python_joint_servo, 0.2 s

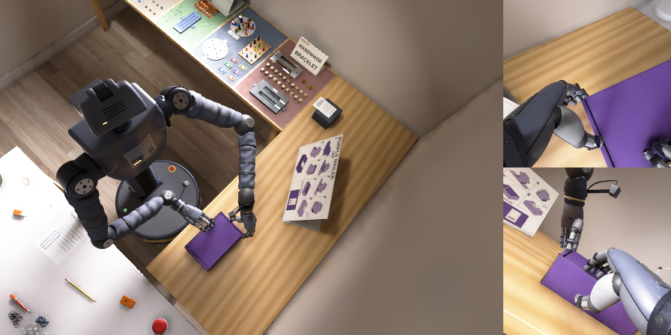R joints 22 20 -89 98 -60 -71 102, 427 38 60, 66 18 -73, 72 11 68, 50, tips 15 16 124, 21 80 126, 4 83 125, -13 79 121, -27 80 109. L joints 48 38 -70 89 53 -51 56, 549 110 76, -24 -37 -90, -97 6 24, 80, tips 15 0 124, 21 -94 125, 4 -94 125, -13 -94 122, -28 -95 107. Torso joints 761. Base. Camera 677 -174 1683, -17 32 -93, 73 68 10
right.servo_j([0.388, 0.355, -1.556, 1.706, -1.048, -1.233, 1.777])
right.gripper.move(0.050)
right.move_thumb(0.015, 0.016, 0.124)
right.move_index(0.021, 0.080, 0.126)
right.move_middle(0.004, 0.083, 0.125)
right.move_ring(-0.013, 0.079, 0.121)
right.move_little(-0.027, 0.080, 0.109)
left.servo_j([0.836, 0.667, -1.221, 1.551, 0.933, -0.896, 0.970])
left.gripper.move(0.080)
left.move_thumb(0.015, 0.000, 0.124)
left.move_index(0.021, -0.094, 0.125)
left.move_middle(0.004, -0.094, 0.125)
left.move_ring(-0.013, -0.094, 0.122)
left.move_little(-0.028, -0.095, 0.107)
torso.move(0.761)
base.move(0.000, 0.000, 0.000)

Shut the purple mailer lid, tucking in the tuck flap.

right.servo_j([0.387, 0.362, -1.551, 1.734, -1.028, -1.235, 1.754])
right.gripper.move(0.044)
right.move_thumb(0.015, 0.016, 0.125)
right.move_index(0.021, 0.076, 0.125)
right.move_middle(0.005, 0.074, 0.125)
right.move_ring(-0.013, 0.078, 0.121)
right.move_little(-0.028, 0.080, 0.109)
left.servo_j([0.821, 0.665, -1.225, 1.553, 0.899, -0.878, 0.988])
left.gripper.move(0.065)
left.move_thumb(0.014, -0.007, 0.125)
left.move_little(-0.027, -0.097, 0.107)
